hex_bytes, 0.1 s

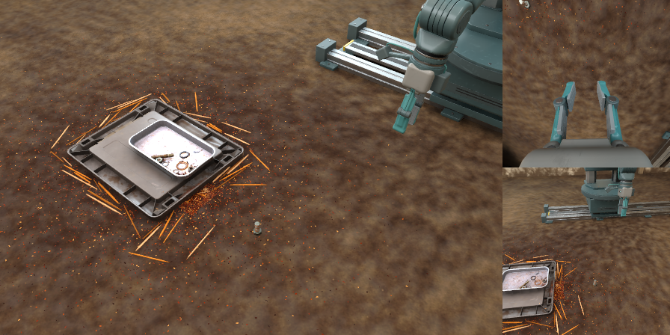R 303 635 798, -16 98 -10, 62 18 77, 38. Camera 898, -3 69 72, 100 4 0

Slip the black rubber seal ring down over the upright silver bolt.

8C37A28228027969B59B1
